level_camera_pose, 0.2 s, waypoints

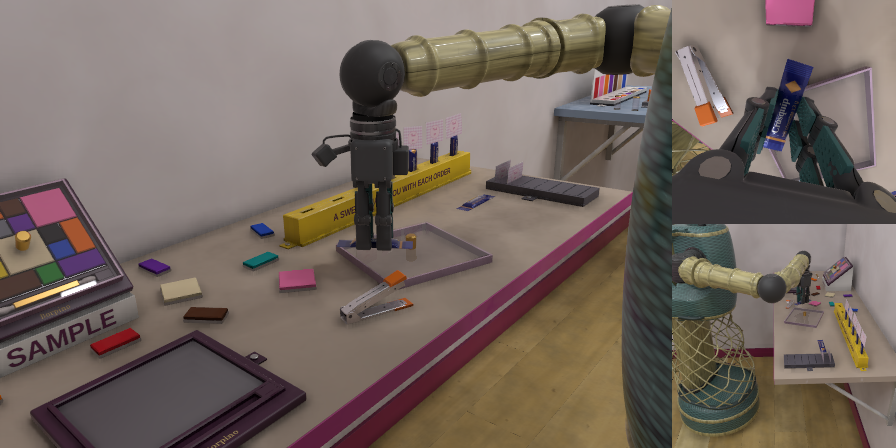R 41 315 794, -1 100 1, 15 -1 99, 26. Base. Camera 388, -2 35 94, 100 5 0
R510579448499600501515499599026 B500500500

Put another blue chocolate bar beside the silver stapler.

R521582444500600501491499600024
